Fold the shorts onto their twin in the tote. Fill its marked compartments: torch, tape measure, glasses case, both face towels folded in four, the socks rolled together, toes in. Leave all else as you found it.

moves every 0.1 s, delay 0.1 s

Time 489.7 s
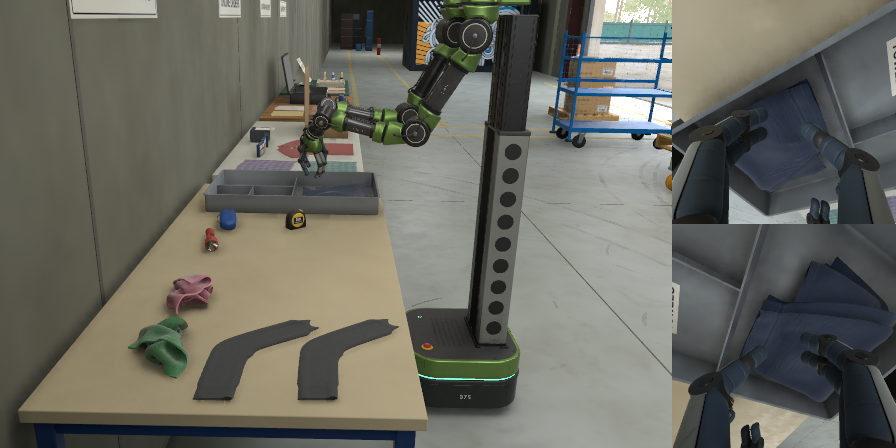C519 R480648866506600493586499552036t500473646i512526647m488526647e577602888 L479649824506600506418501557036t500527646i512474647m488474647e574601792

L502497499
R501499500
hold
hold
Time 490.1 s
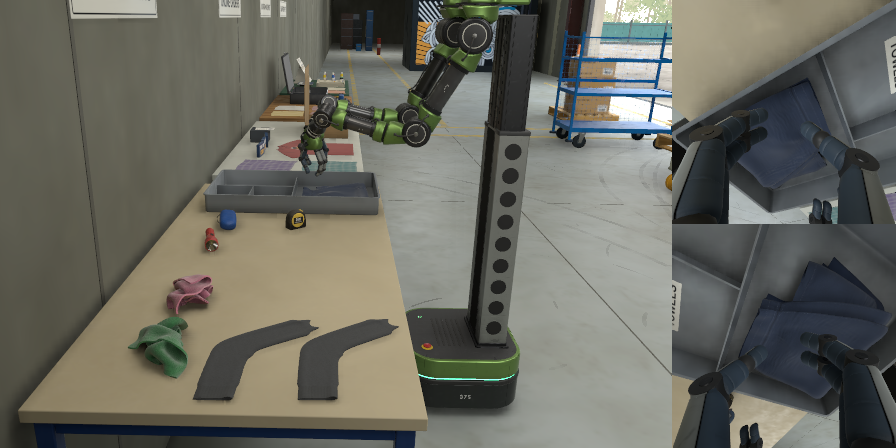C519 R480647866506600493585499552036t500473646i512526647m488526647e577603888 L479647823506600506418501557036t500527646i512474647m488474647e575602792

hold
R506497504501499500500 L499499494500499500500t500503500i500496500m500496500
R512494509 L496500488500498500500t500510500i500490500m500490500
R521490515501498501500 L492500479499496501500
R528486521 L489500472499495501500
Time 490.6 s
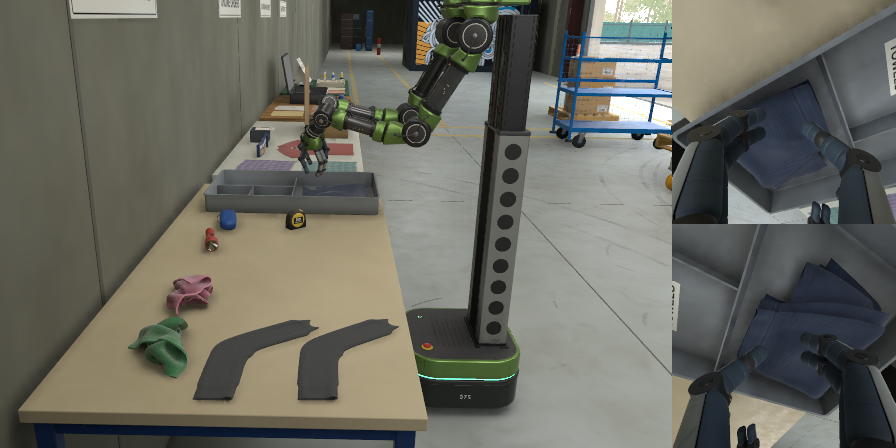C519 R481647867506600493585498552036t500473646i512526647m488526647e579603889 L479647822506600506418501557043t500531646i512471647m488471647e575602791

R537482527501497501500 L485500463498494501500
R543479533501497501500 L482501455498493501500
R548478536502497501500 L480501451498492501500m500499500
R549477537502497501500 L480502449498492501500
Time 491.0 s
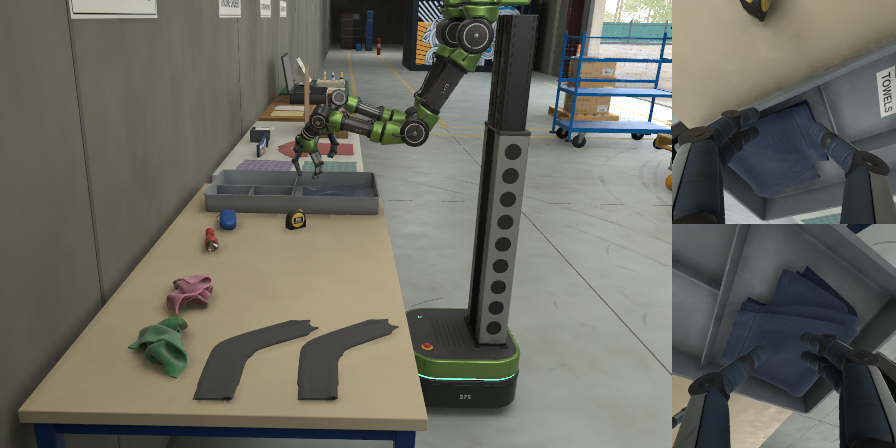C519 R492641874505600494584499555036t500473646i512526647m488526647e588607891 L474648811505600505414501551055t500537646i512465647m488465647e572600789

R550476538502497501500 L479501448498492502500
R550476538502496501500 L479501448498492502500
R550476538502496501500 L479501448498491502500
R550476538502496501500 L479501449498491501500
